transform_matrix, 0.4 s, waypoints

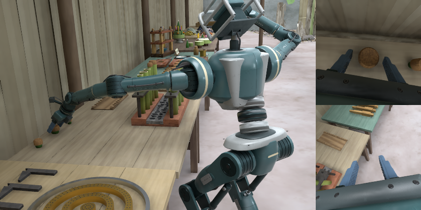R 483 -427 1138, 70 -20 -68, -21 -98 6, 50. L 586 681 772, 52 38 -77, 59 -81 1, 74. Base. Camera -1023 1050 1350, 81 -50 -30, -53 -84 -5
right matrix: 0.678 -0.212 0.704 0.483 -0.100 -0.975 -0.197 -0.427 0.728 0.063 -0.683 1.138; gripper: 0.050
left matrix: 0.615 0.591 0.522 0.586 0.456 -0.806 0.377 0.681 0.644 0.006 -0.765 0.772; gripper: 0.074
base: 0.000 0.000 0.000

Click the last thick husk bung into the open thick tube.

right matrix: 0.678 -0.212 0.703 0.483 -0.100 -0.975 -0.197 -0.427 0.728 0.063 -0.683 1.138
left matrix: 0.615 0.591 0.522 0.586 0.456 -0.806 0.377 0.681 0.643 0.006 -0.765 0.772; gripper: 0.035
